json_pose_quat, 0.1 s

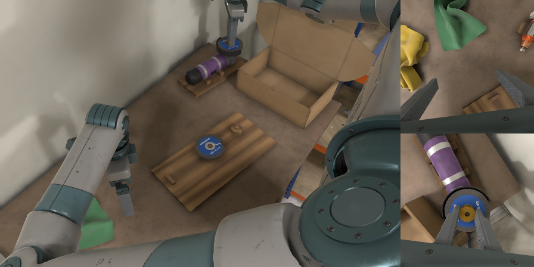R 626 -636 926, 0 0 -100, 62 -79 0, 33. L 543 95 938, 0 0 -100, 72 -69 0, 128. Base. Camera 148 402 1730, 32 -55 -77, -85 -52 2
{"right": {"position": [0.626, -0.636, 0.926], "rotation": [0.001, 0.945, 0.326, -0.001], "gripper": 0.033}, "left": {"position": [0.543, 0.095, 0.938], "rotation": [0.000, -0.920, -0.392, -0.001], "gripper": 0.128}, "base": [0.000, 0.000, 0.000]}

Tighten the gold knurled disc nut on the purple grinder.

{"right": {"position": [0.626, -0.637, 0.926], "rotation": [0.000, 0.968, 0.251, -0.002], "gripper": 0.000}}
